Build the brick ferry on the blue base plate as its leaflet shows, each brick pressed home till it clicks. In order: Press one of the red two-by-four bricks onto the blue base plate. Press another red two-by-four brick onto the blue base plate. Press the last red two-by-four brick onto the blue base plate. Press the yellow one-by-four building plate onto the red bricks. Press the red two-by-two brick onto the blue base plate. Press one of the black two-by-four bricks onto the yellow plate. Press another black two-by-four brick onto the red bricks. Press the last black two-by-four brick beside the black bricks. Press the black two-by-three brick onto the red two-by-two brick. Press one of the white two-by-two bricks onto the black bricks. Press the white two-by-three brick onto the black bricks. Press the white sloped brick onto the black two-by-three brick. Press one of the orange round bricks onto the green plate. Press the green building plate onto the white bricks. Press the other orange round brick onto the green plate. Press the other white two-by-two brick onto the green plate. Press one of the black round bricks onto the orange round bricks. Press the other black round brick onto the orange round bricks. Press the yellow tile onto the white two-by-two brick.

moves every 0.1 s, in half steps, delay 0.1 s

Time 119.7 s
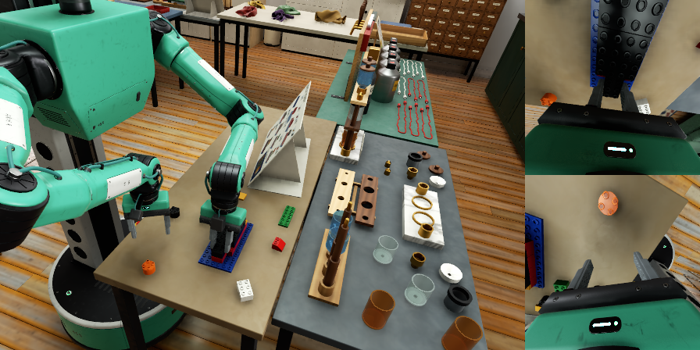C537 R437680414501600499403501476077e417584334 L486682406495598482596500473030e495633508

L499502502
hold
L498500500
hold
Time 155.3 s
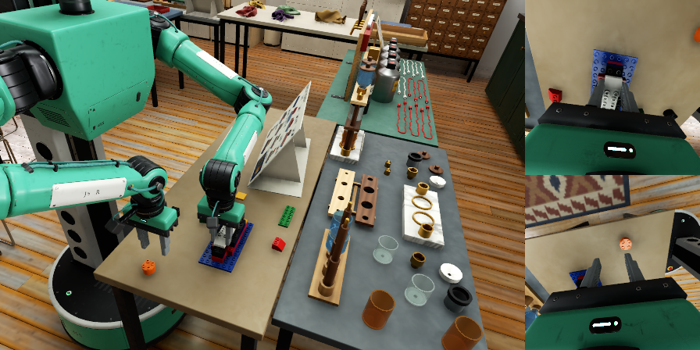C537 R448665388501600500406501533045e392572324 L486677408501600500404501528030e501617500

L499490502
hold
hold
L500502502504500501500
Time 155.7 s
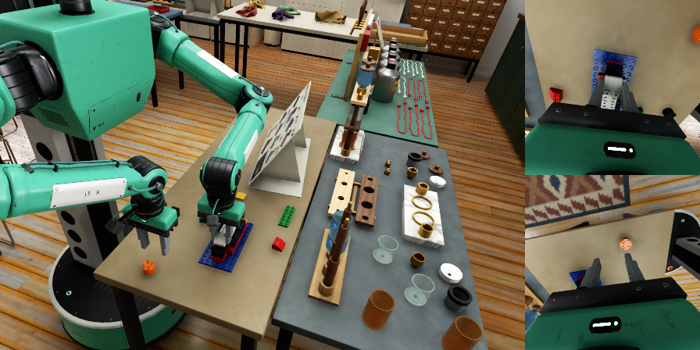C537 R448665388501600500406501533045e392572324 L486675408500600500404500528030e501616500

L500504502506500500500
L499504502
L499504504
hold
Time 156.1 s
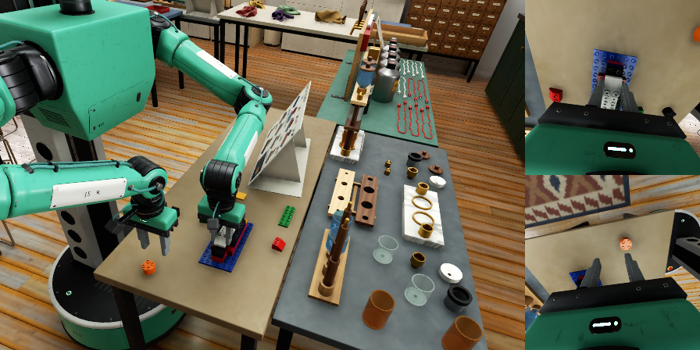C537 R448665387501600500406501533045e392572324 L486676408500600503404499528030e500616498

L501502504
L499504502
hold
hold
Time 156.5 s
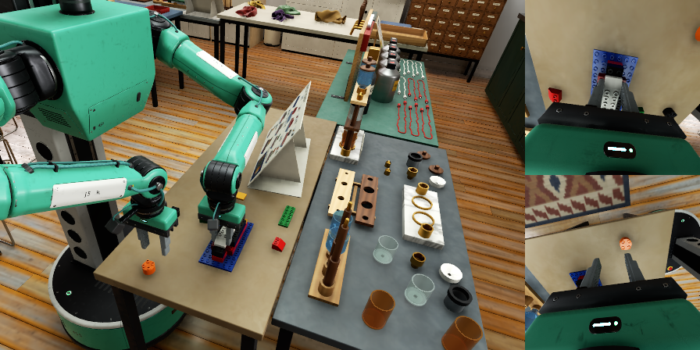C537 R448665388501600500406501533045e392572324 L486677409500600502404499528030e500617499

hold
L496500501
hold
L498500500
L500500500
L502500501
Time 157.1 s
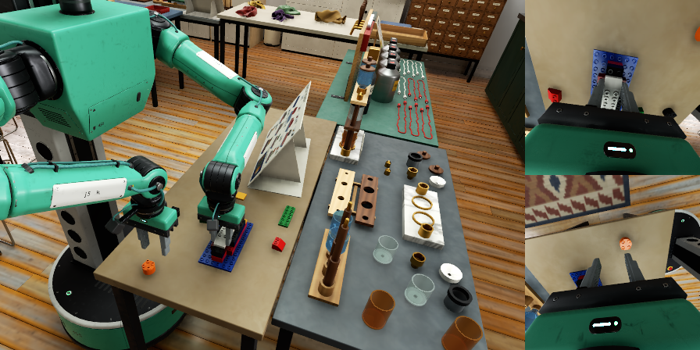C537 R448665388501600500406501533045e392572324 L486677408500600503404499528030e500617498

hold
L501500504
L499500504
hold
L499502504
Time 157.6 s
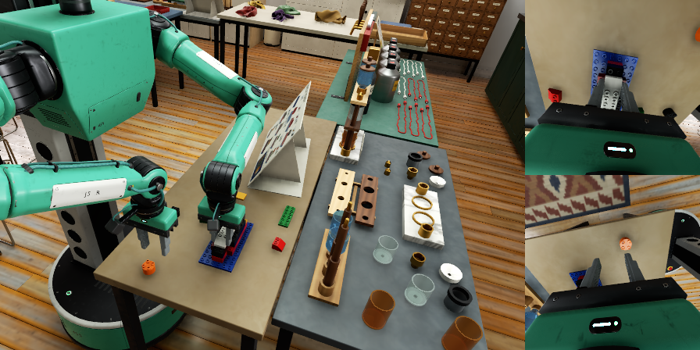C537 R448665387501600500406501533045e392572324 L486677408500600502404499528030e500617498

L499508502
L499514502
L499518502
L499518502
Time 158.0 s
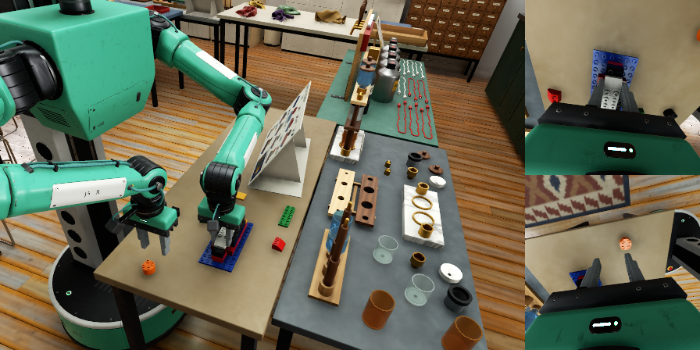C537 R448665388501600500406501533045e392572324 L486678408500600502404500528030e500617498

hold
R500500500
L499510502
L499504502
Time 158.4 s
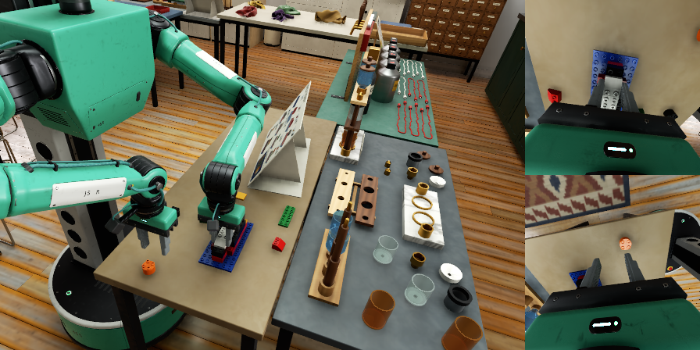C537 R448665388501600500406501533045e392572324 L486678408500600502404500528030e500617498

L499502502
hold
hold
L499502502500500500515
hold
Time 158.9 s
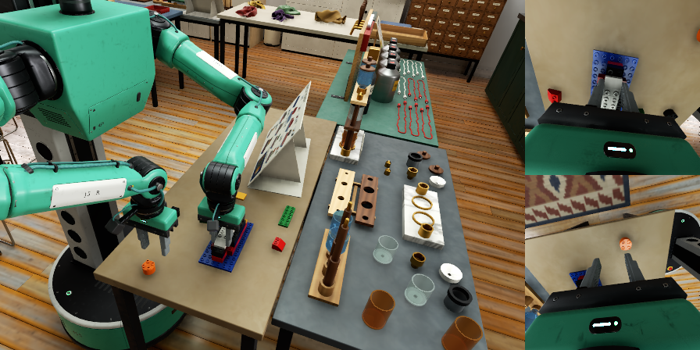C537 R448665387501600500406501533045e392572324 L486678408500600502404500528030e500617498

hold
hold
L499486502
L499470502
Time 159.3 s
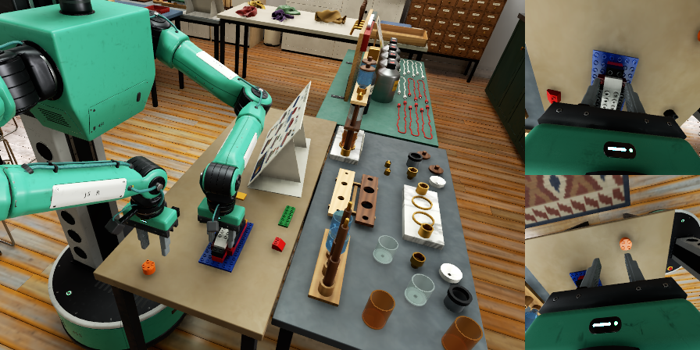C537 R448665387501600500406501533045e392572324 L486678408500600502404500528045e500617499

L499452519500504500505
L500438548500506502500
L499442579499508502500
L500464603499510504500e532498593
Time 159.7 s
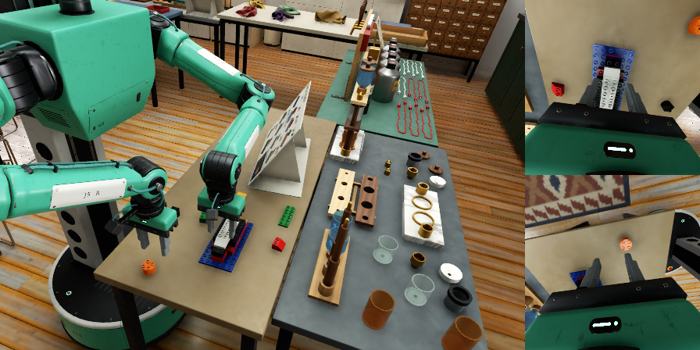C537 R448665387501600500406501533045e392572324 L486670412500600502405500530050e503613502

L499488616499512504500
L500496620499510504500
R510500514500500500505 L499498618499510502500
R530504538 L498500620499510502500
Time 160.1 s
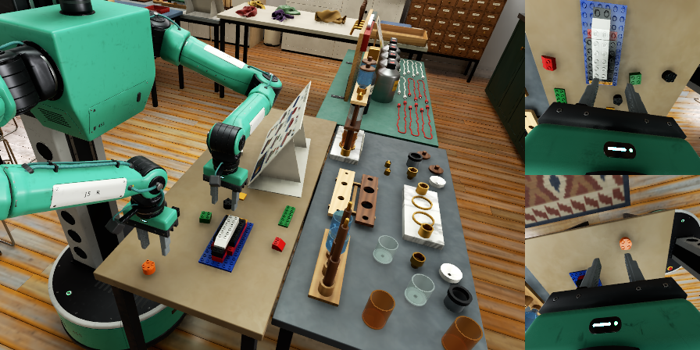C537 R448665388501600500406501533045e392572324 L486665435498600500407498537050e509613524

R553506561 L500502620499510504500
R567506578e617502545 L500502622499510504500
R571506585e619504554 L500500620501510504500
R574508586e615508562 L498500620500510502500
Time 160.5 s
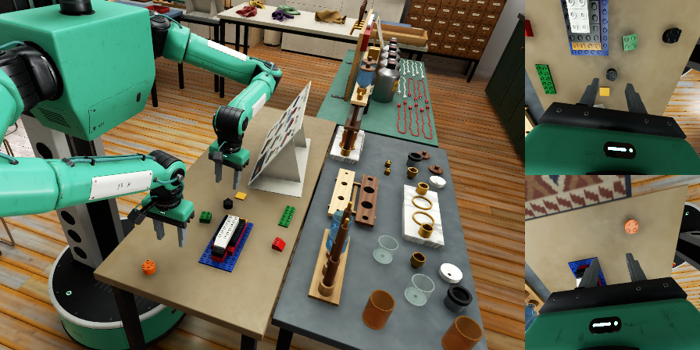C537 R458666398500600500406500533050e409573330 L485665459497600499410498543050e509612549

R571508585 L497498618499510502500
R575508584 L499498618499510502500
R577508582 L501498617499510502500
R581508576e580518572 L505500616499510502500
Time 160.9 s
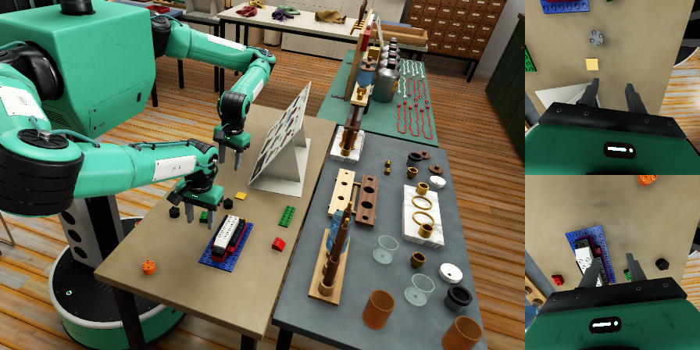C537 R473668416500600500406500533050e431575343 L485665484496600498413497550050e503608575

R586508571e575516576 L511500617499510502500
R590508562e566520574 L517500613499510502500
R594508554e558520572 L520498612499510502500
R597508548 L524500611499510502500
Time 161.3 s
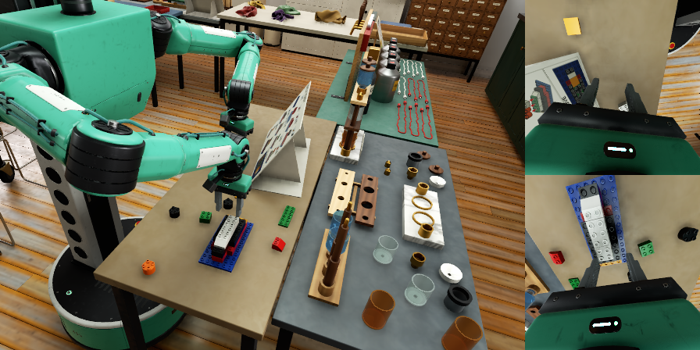C537 R489670430500600500406500533050e446579359 L487665505494600497417497555050e489600601

R602508544 L531498612497510503500
R604506542500500500500 L535498611497510503500
R601510540 L532498609498510500500
R601514538e541534595 L532498609498508500500
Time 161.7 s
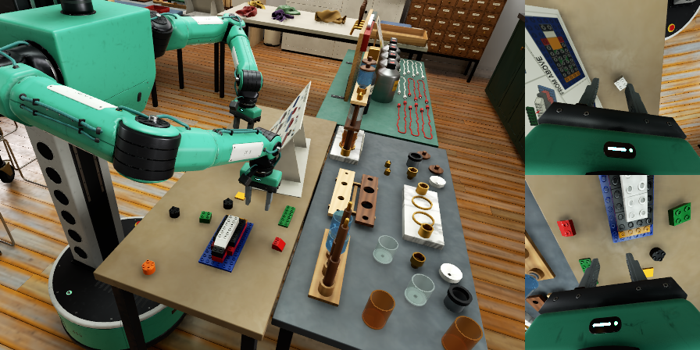C537 R510672440500600500406500533050e457585375 L492665529492600496421496562050e470589620

R591526534e533538595 L532498609498508500500
R580542529e527548596 L532498609498510500500
R554554519 L532498609498510500500
R527554510 L533498611499510502500
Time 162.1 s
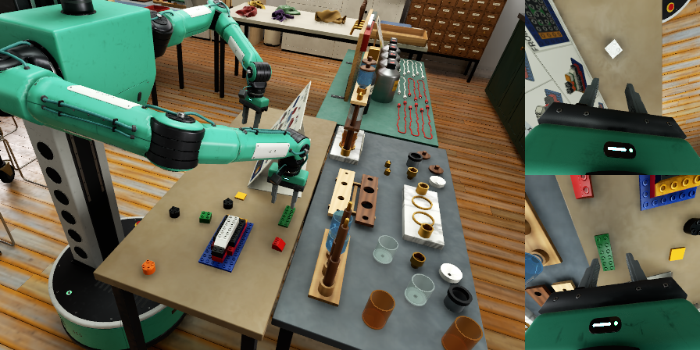C537 R532678450499600500406499533050e463592395 L500665555490599495426497568050e454580629

R508538500 L532498609498510500500
R501518496 L532498609498510500500
L532498609498510500500
L532498609498510500500e483494504
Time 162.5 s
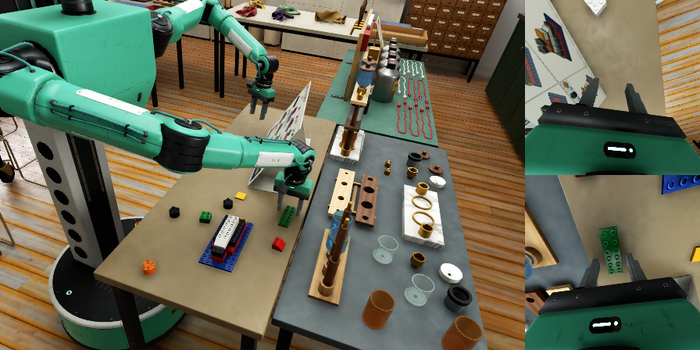C537 R536686451499600500406499533050e464599402 L506665578488599493432497573050e444574632

L532498609498510500500e488500503
L533498611498510500500e498502500
L542504601498510500500e516514498
L559514584498510500500
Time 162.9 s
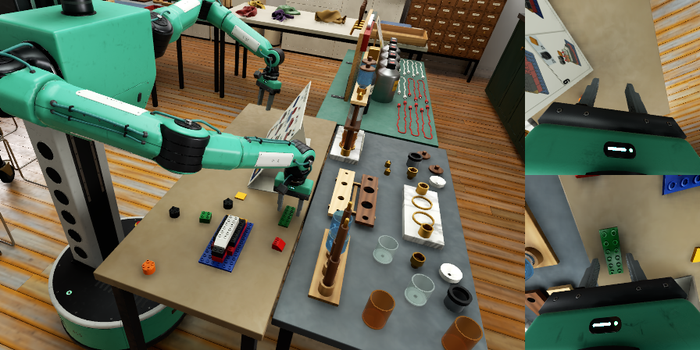C537 R536686451500600500406500533050e464599401 L513665601487599492437498578050e440573633

L575526545498512500500
L583540493500510500500
L583546452500510500500
L574548436500510500500
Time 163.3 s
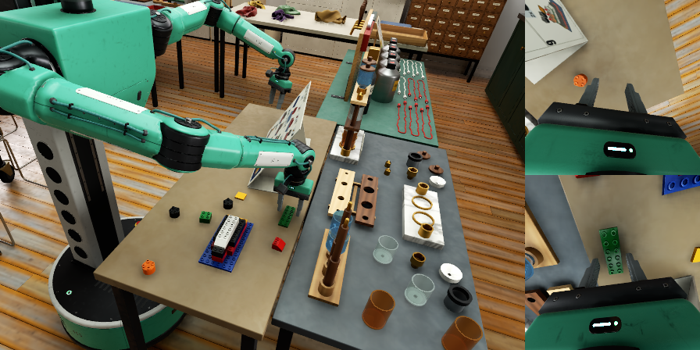C537 R536686451500600500406500533050e464599402 L525669613485598490442499582050e452579630

L556546444500508500500
L537544460500506498500
L517532479500504498500
L504514491
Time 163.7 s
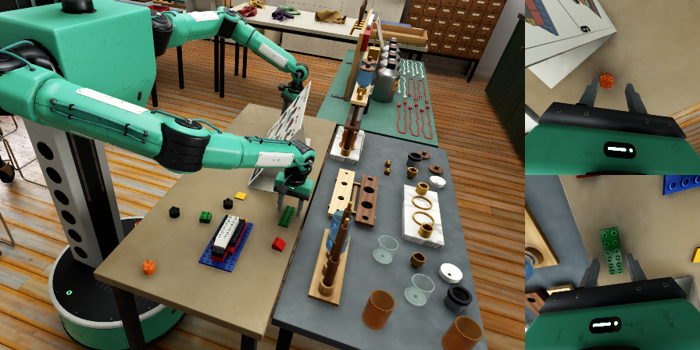C537 R536686451500600500406500533050e464599402 L541681602484598490448500585050e466587622

L500502498
R498498499
hold
hold
L498496499
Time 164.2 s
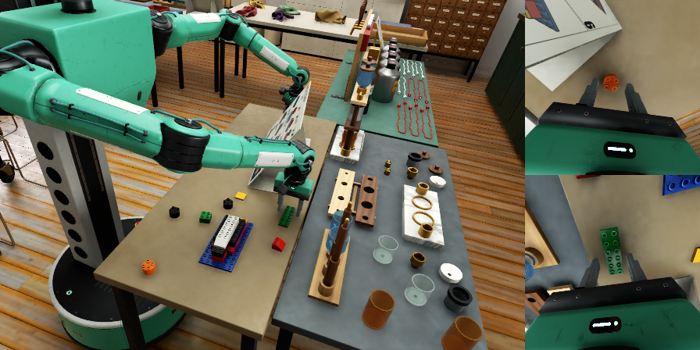C537 R536686451500600500406500533050e464599402 L542683601484598491449500586050e468588621

L497496497
hold
L497496497
hold
hold
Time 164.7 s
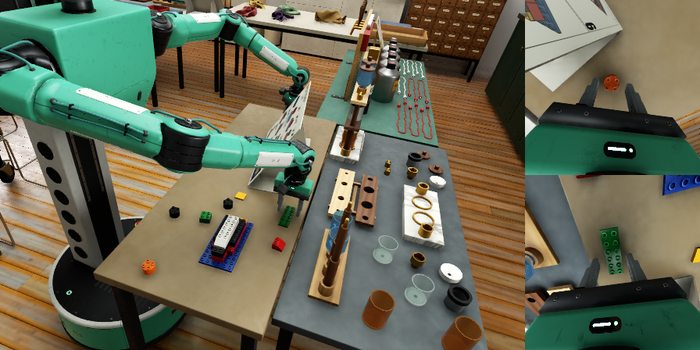C537 R536686451500600500406500533050e464599402 L541683600484598491449500586050e468588621

R492502494 L500512500498500500500
R489506490500502498500 L500526500
R491512490 L500526498
R495514497 L497514497500500500460
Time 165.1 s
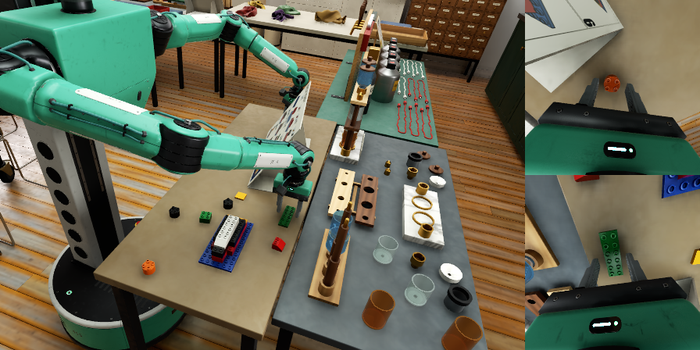C537 R535687450500600500406500533050e464599400 L542685601484598490449501586050e469589620

R498512499 L496506499500500500460
R498506500 L498500500500500500460
L498498500502500500469
hold
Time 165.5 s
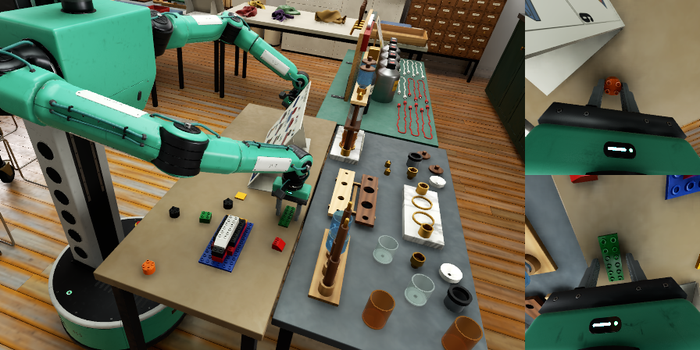C537 R535690449500600500406500534050e463601400 L542688600484598489449501586030e470590620

hold
R498498499502500500460 L498498499
R498498499502500500460
R498498499500500500464
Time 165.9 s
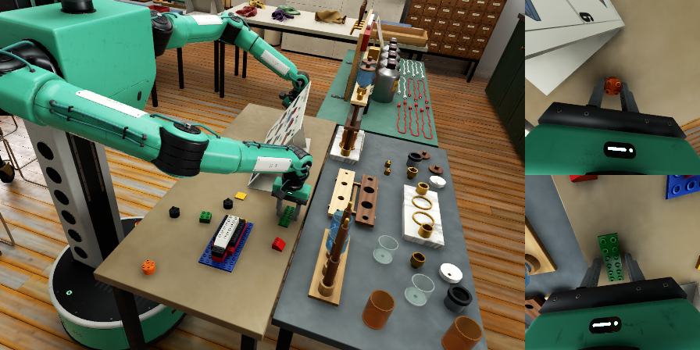C537 R535690449500600500406500534036e463601400 L542688600484598490449500586030e470590620

hold
hold
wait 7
R496496499
hold
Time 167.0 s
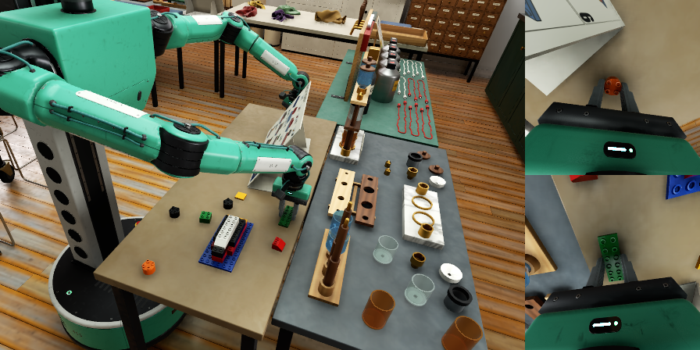C537 R535690449500600500406500534031e463601400 L542688600484598490449500586030e470590620

hold
R498498499
hold
R498496499
R498486499
R495472497
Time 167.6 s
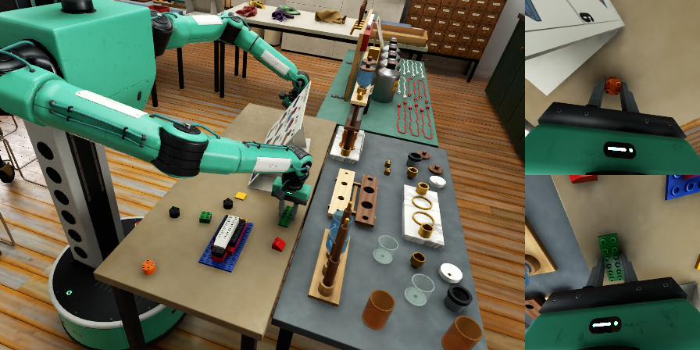C537 R535690449500600500406500534031e463601400 L542688600484598490449500586030e470590620

R478448485
R456430472e491446434
R433434455500498500500e480438412
R415452443e467448403
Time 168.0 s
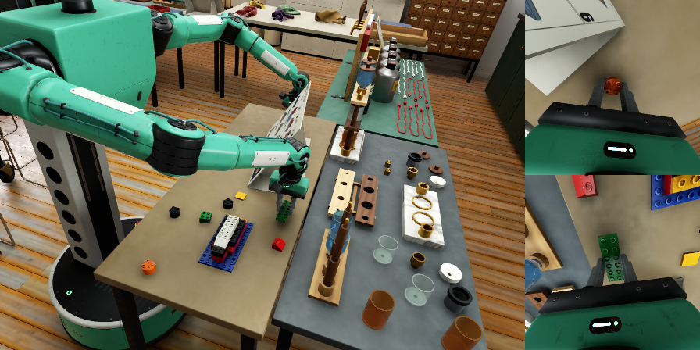C537 R531681447501600500406501534031e462593391 L542688600483598490449500586030e470590620

R405464435500498502500e458460401
R401470436500496502500e454466409
R401472436e449470414
R403474436e446472417
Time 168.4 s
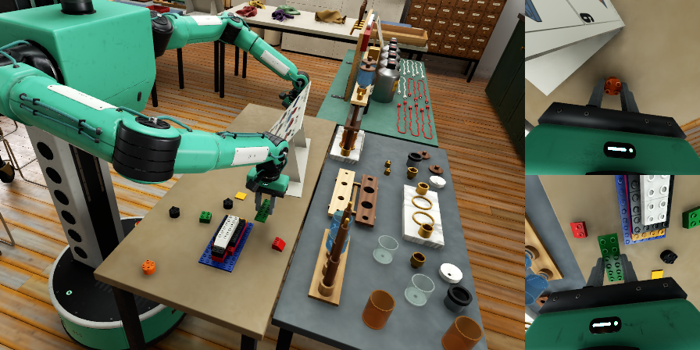C537 R513672435501600500405501532031e454583370 L542688600484598490449500586030e470590620

R406480437500498502500e441474424
R413486444
R438504460499498502500
R461520475499498502500
